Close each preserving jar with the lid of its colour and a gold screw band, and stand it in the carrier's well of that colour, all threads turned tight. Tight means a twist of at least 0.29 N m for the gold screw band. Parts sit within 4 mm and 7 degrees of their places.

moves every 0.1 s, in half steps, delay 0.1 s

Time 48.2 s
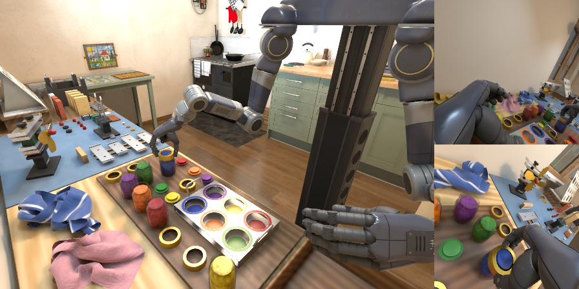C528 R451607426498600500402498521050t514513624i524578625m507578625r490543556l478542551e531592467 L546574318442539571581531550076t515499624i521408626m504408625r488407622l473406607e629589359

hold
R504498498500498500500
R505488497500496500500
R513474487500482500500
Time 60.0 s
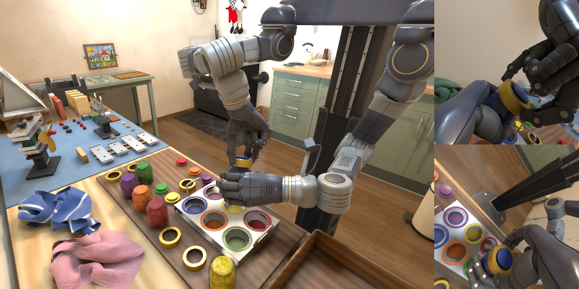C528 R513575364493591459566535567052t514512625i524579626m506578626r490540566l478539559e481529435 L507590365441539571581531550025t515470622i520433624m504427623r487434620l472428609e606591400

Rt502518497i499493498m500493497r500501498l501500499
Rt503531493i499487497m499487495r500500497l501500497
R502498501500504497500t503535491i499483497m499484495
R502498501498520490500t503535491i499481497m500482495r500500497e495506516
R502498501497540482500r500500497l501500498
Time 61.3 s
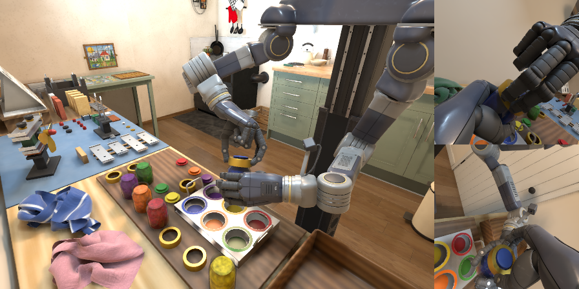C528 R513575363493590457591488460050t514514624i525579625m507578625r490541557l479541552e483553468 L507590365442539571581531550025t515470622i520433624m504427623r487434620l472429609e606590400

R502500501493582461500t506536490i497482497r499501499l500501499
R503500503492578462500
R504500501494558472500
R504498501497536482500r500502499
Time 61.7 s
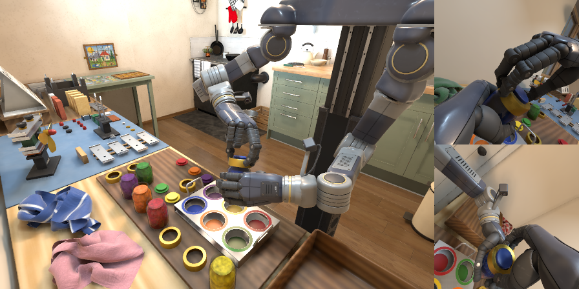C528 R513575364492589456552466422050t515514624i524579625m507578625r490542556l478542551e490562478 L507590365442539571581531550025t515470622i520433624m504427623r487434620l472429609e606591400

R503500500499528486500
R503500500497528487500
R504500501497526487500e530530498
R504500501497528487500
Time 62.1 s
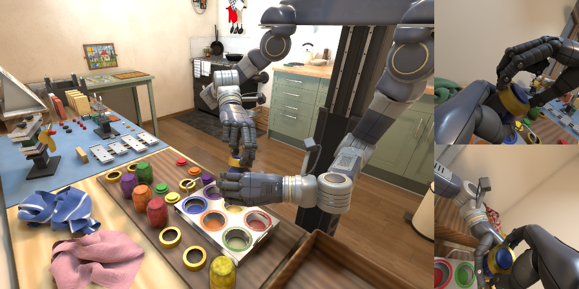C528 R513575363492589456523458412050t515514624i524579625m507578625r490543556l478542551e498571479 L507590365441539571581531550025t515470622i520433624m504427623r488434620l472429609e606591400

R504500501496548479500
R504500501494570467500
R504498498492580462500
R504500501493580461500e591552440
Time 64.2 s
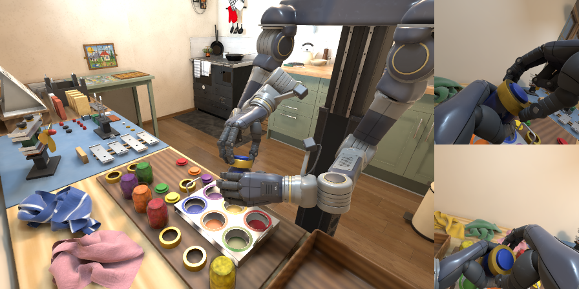C528 R513575364489589457412471462050t512514624i525578625m506578625r490543556l478542551e522588453 L508590365443539572582530549025t515470622i521433624m504427623r488434620l472428609e606591399

hold
R500498503500502497500t513537490 Lt503480494r500503499l501500500
hold
hold
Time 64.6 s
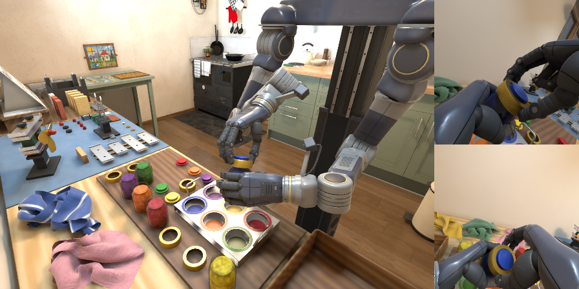C528 R513575364490590457411472463050t512514624i525578625m506578625r490543556l478542551e522588453 L508590365443540572582530549024t515469622i521434624m504427623r488435619l472429609e606591399

R502500501502496501500t514537490 Lt502484496i500511498r500501500
R502500501502490504500 L503496500t500494499i500504499
R500498503500490503500e499500514 L503496500t500501500i500499500m500499500r500499500l500499500
R500498503500492503500 Lt500502500i500498500m500498500r500498500l500498500
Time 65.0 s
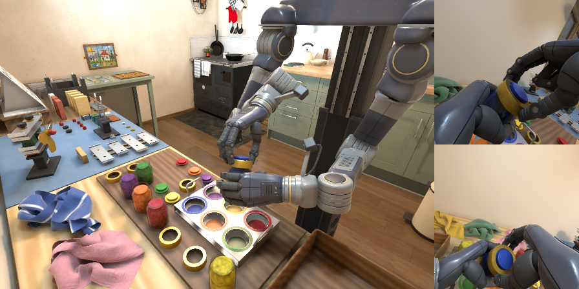C528 R513575363490590457415470458050t517513625i524578625m506577625r490543556l478542551e522588455 L508590364443540572582530549025t515470622i521433624m504427623r487435619l472429609e606591399

Lt500503500i500497500m500496500r500496500l500496500
R503500503500500500500t502538489m500487496 Lt500503500i500497500m500495500r500495500l500495500
Rt499537489 Lt500515501i500486501m500488501r500486502l500485500
Rt497537490i498481496 Lt500527501i500477501m500481502r500480502l501482498
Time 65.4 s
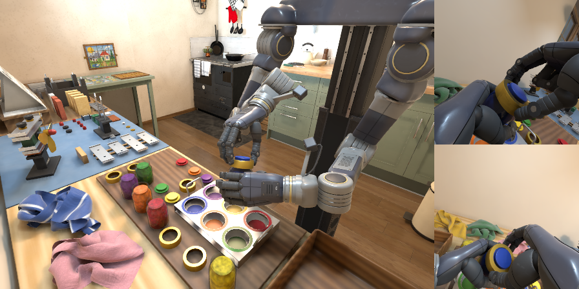C528 R513576364490590457416469455049t525514625i523579626m505575625r490543556l478542551e522588456 L508590364442539571581531549033t515474623i521429624m504424623r487432619l472425609e606591400

R502496501t496536490 Lt500526501i500478501m500486502r500481501l501486498
L503498500t500514500i500489500m500494500r500487501
Rt496536490 L512496489t500502500i500498500l500499500
R502496501500498500500 L524492473l500499500
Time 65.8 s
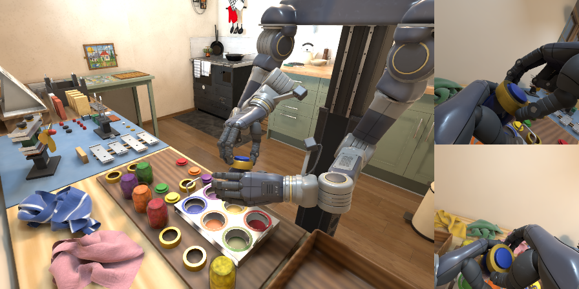C528 R513576364490590457416469455049t521514625i522580626m505577625r490543556l478542551e522588456 L508590364442539571581531550079t515500624i521406625m504408625r487409621l473407608e606591399

R492496504505492504500 L545484451i500501500r500499500l500499500
R477498509511482506500 L564476428
R456508516521464509500 L575470412l500499500
R437524523528450513500t500535490i500481496m501484495e468488546 L581468404500500503500
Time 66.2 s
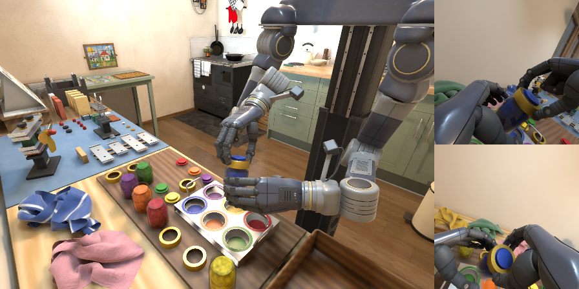C528 R509576365492592462422470444049t517514624i522580626m505577625r490543556l478542551e520587459 L519586351441539571581531550076t515499624i521408625m504408625r487408622l472406608e612593387

R422546529534438512500 L584468404
R415564531536432509500 L583468405
R416570530533432504500 L577468413e559482412
R427566526528440500500 L569472422e552478424
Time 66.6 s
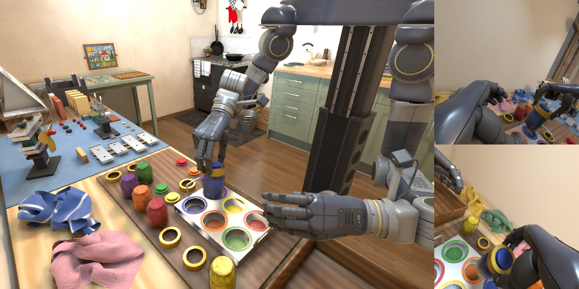C528 R492589372497599485460485410049t515514624i524579625m506578625r490543556l478542551e509581470 L537578329441539571581532550076t515499624i521408625m504408625r487407622l472406607e624592367

R449546518520456498500 L550482442e535482448
R471526513511472499500 L529488467e518490468
R489510507 L516494487e509496486
R499500504500496500500 Le503498497
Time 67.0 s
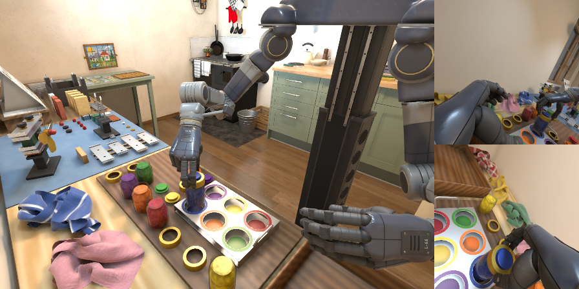C528 R481598375500600498488498401049t515514624i524579625m506578625r490543556l478542551e502576472 L546575318441539571581532550076t515499624i521408625m504408625r487407622l472406607e629589359

hold
R502498501
hold
hold
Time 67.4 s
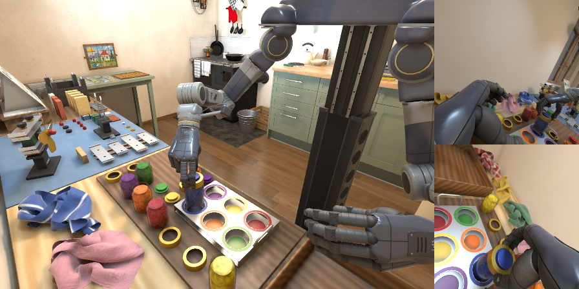C528 R481598375501600498489498401049t515514624i524579625m506578625r490543556l478542551e502576471 L546575318441539571581532550076t515499624i521408625m504408625r487407622l472406607e629589360

hold
hold
hold
R502502501502500501500
R502506501
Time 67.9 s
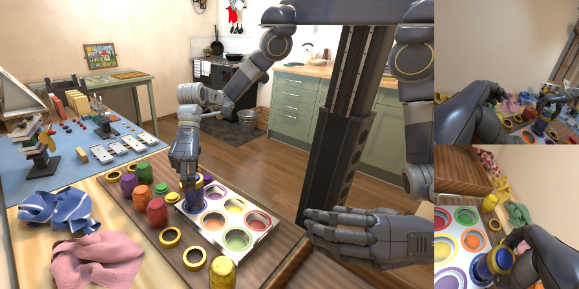C528 R481599375500600498489498401049t515514624i524579625m506578625r490543556l478542551e502576471 L546575318441539571581532550076t515499624i521408625m504408625r487407622l472406607e629589360

R503510503
R502512504
R500516503
R500516503
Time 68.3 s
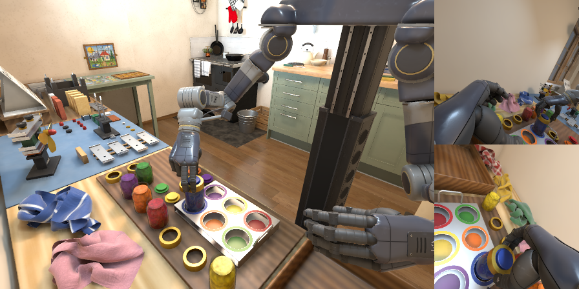C528 R481602375500600499489499401049t515514624i524579625m506578625r490543556l478542551e504578472 L546575318441539571581532550076t515499624i521408625m504408625r487407622l472406607e629589360

R500518503
R502518501
R502514501
R502508501
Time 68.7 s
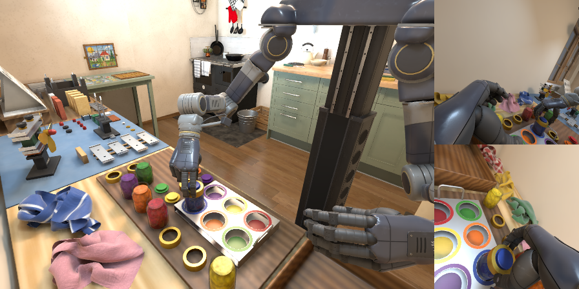C528 R481607375500600499489499401049t515514624i524579625m506578625r490543556l478542551e506579472 L546575318441539571581532550076t515499624i521408625m504408625r487407622l472406607e629589360

hold
hold
Rt501527494i498487498m500488497
Rt500509499i499495499m500496499
R502496501t500499500i500501500m500501500
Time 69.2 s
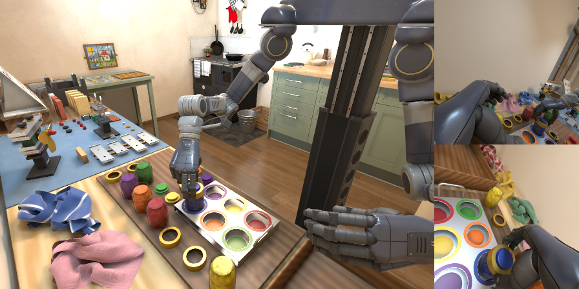C528 R481607375500600498489499401050t515514624i524579625m506578625r490543556l478542551e506579472 L546575318441539571581532550076t515499624i521408625m504408625r487407622l472406607e629589360

R500494503t500498500i500502500m500502500
Rt500497500i500503500m500503500
Rt500497500i500504500m500504500
R503492503t500493500i500508500m500508500r500498504l501498503
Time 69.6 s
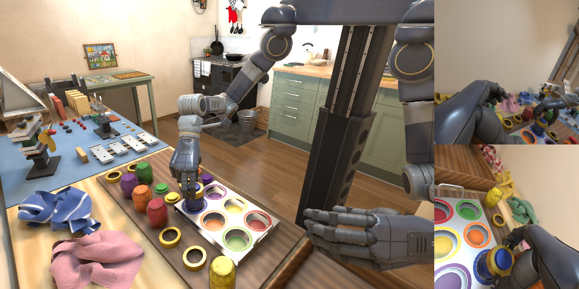C528 R481607375500600498489498401057t515510624i524582625m506581625r490543556l478542551e506579472 L546575318441539571581532550076t515499624i521408625m504408625r487407622l472406607e629589360

R503486503t500499500i500502500m500502500r500499503l500499503
R502476501t500501500i500499500r500498507l501498505
R501468506t500504500r500499504l500499503
R496470520499500502500
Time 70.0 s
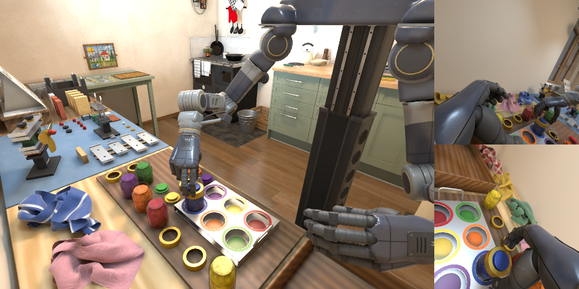C528 R481602376500600498489498401060t515509624i524584625m506584625r490541562l478540556e504578472 L546575318441539571581532550076t515499624i521408625m504408625r487407622l472406607e629589360

R490480541r500500502l500500502
R481490570r500500502e517506542
R475498593r500500502e532510555
R471506608r500500502l500500502e547514556
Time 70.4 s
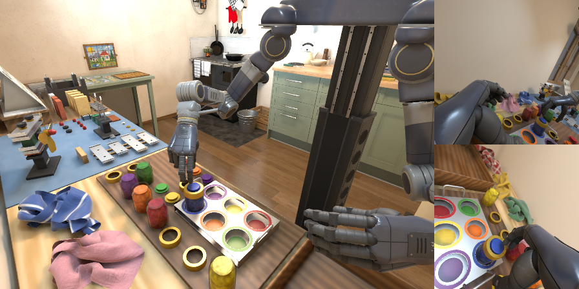C528 R477599390499600498489498401059t515510624i524584625m506583625r490541564l478540558e509579481 L546575318441539571581532550076t515499624i521408625m504408625r487407622l472406607e629589359

R470516615
R471532618
R469544617503498500500r500499501l501500501
R468552618
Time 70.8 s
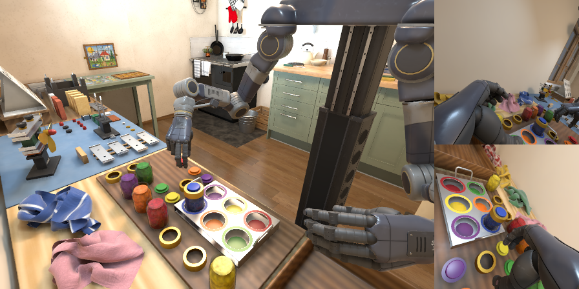C528 R471604412499600497489497401059t515510624i524584625m506583625r490541565l478540559e520583489 L546575318441539571581532550076t515499624i521408625m504408625r487407622l472406607e629589360

R469556617e544506525
R472554607e532500524
R475546593500498500500
R483532569 L502498501
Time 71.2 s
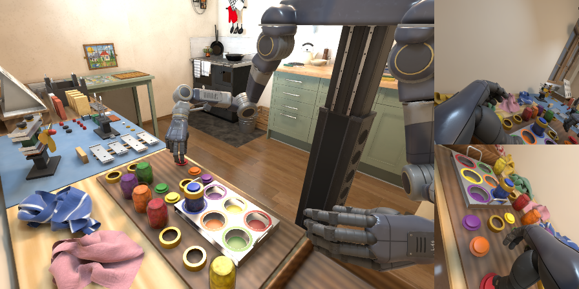C528 R464617439500600498490498401059t515510624i524584625m506583625r490540566l479540560e532585495 L546575318441539571581532550076t515499624i521408625m504408625r487407622l472406607e629589359

R490518541
R496506517
R501502506
hold
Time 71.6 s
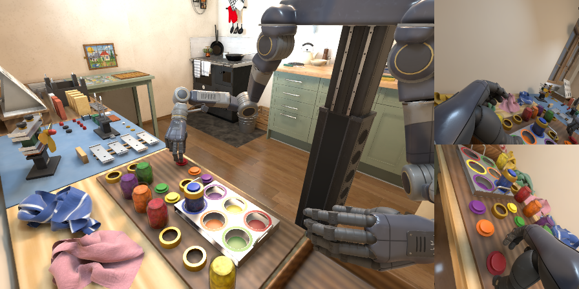C528 R462620444500600498490498401059t515510624i524584625m506583625r490540566l479540560e532584496 L546575318441539571581532550076t515499624i521408625m504408625r487407622l472406607e629589359

hold
R501510498
R500522497501500498500
R501526496
R501524498
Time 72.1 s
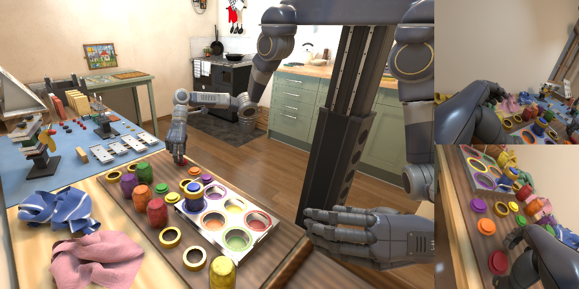C528 R462623444500600499490499400059t515510624i524584625m506583625r490540566l479540560e532585495 L546575318441539571581532550076t515499624i521408625m504408625r487407622l472406607e629589359

R500518500
R502512501t500504500i500496500m500496500
R502506501t500506500i500493500m500493500
R502502501i499497500m500498500r500500499l500500499
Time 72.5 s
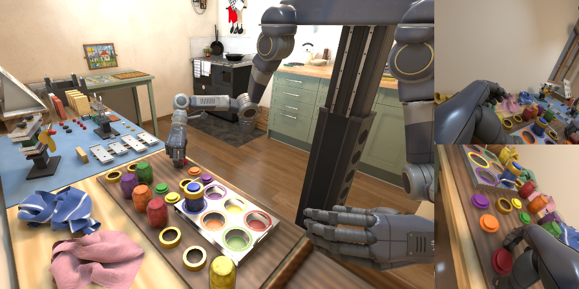C528 R462627444500600499490499401057t515511624i524583625m506583625r490540566l479540560e533585494 L546575318441539571581532550076t515499624i521408625m504408625r487407622l472406607e629589359

Rt501511499i499496500m500497499r500500497l500500497
Rt501512499i499496500m500496499
Rt501511499r500500497
Rt500510499i500495499m500495499r500500497l501501498
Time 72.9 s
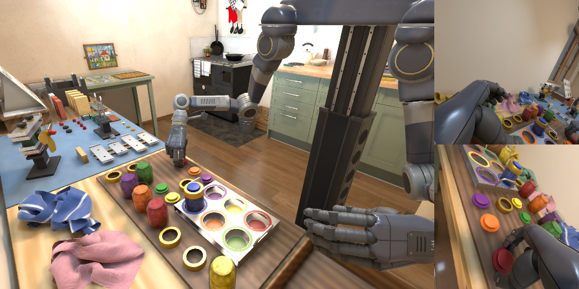C528 R462627444500600499490499401045t515517624i523577626m506577625r490540563l479540557e533585494 L546575318441539571581532550076t515499624i521408625m504408625r487407622l472406607e629589359

Rl501501498
Rr500500497l501501498
R501492498m500496500r500500497l500500498
R502480494t501511499l500500498
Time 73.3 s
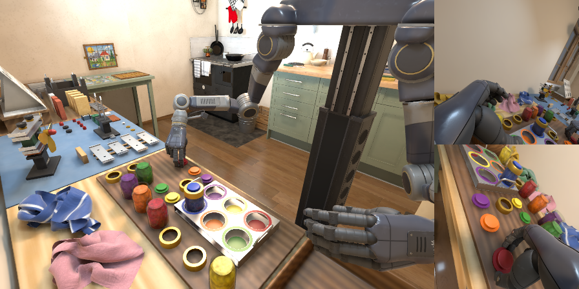C528 R462627443500600499490499400044t515517624i524576625m506577625r490540560l479541554e533585494 L546575318441539571581532550076t515499624i521408625m504408625r487407622l472406607e629589359

R499458479i499496500r500501497l500500498
R499438458e468486510
R497422428i499495500m500495499l500501498
R495416402
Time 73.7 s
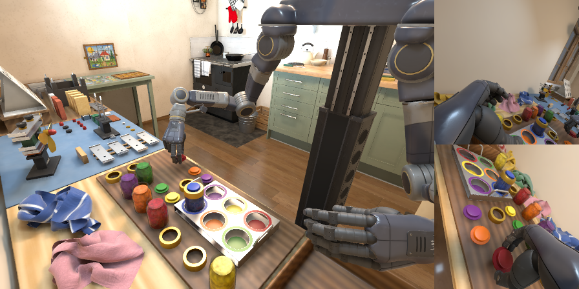C528 R461617436500600499490499401044t515518624i523577625m506577625r490541557l479541552e529584495 L546575318441539571581532550076t515499624i521408625m504408625r487407622l472406607e629589359

R493420388r499501499
R494428381
R494446381
R494464381r500502499e425464449
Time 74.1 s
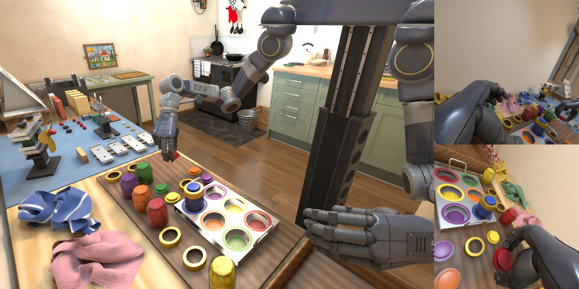C528 R459599408501600499490499400044t515518624i523577626m506577625r490542556l478542551e507575488 L546575318441539571581532550076t515499624i521408625m504408625r487407622l472406607e629589359

R494482381e434466441
R495494382
R494500384
R493500388
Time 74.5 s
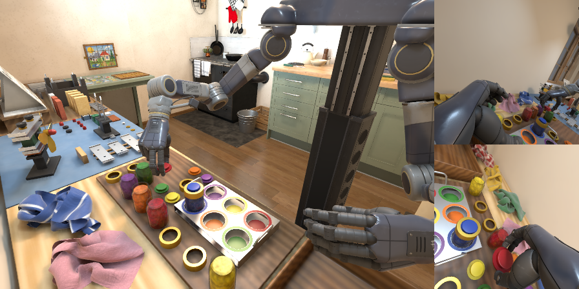C528 R458597385501600499490499400044t515518624i523577626m506577625r490543556l478542551e496569477 L546575318441539571581532550076t515499624i521408625m504408625r487407622l472406607e629589359

R493502404
R496502427
R496500458
R497500485
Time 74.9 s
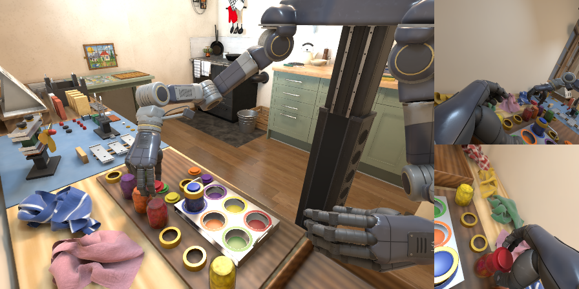C528 R457597365501600499490499400044t515518624i523577626m506577625r490543556l478542551e489563460 L546575318441539571581532550076t515499624i521408625m504408625r487407622l472406607e629589360

R498500499
R500500503499500502500
hold
hold
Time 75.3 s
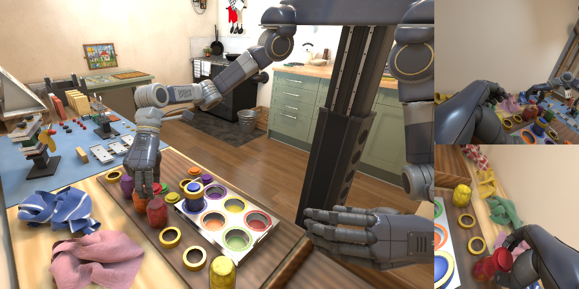C528 R457597363500600499490499400044t515518624i523577626m506577625r490543556l478542551e489563459 L546575318441539571581532550076t515499624i521408625m504408625r487407622l472406607e629589360

hold
hold
hold
R500500503
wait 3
R503514505
R504530508e508510509
